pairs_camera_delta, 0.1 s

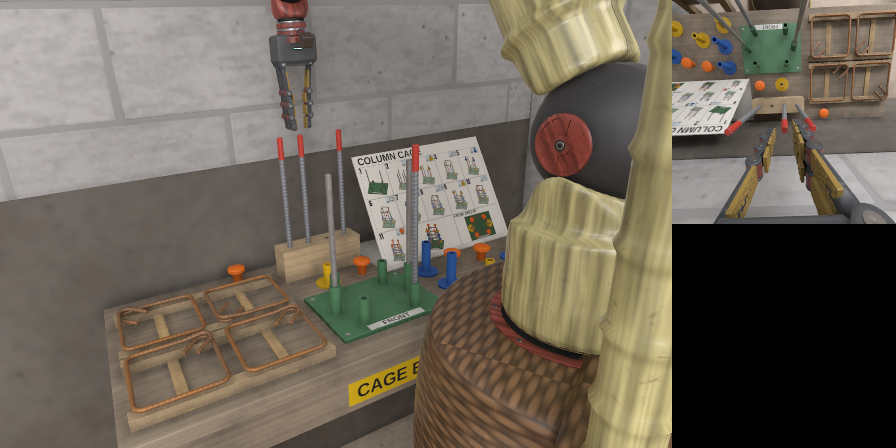R -84 -236 1043, 6 94 35, -88 21 -42, 27. Base. Camera 518, -5 -94 -35

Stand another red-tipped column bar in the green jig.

position x=+0 y=+25 z=+10 | base forward=+0 left=+0 turn_left=+0.0
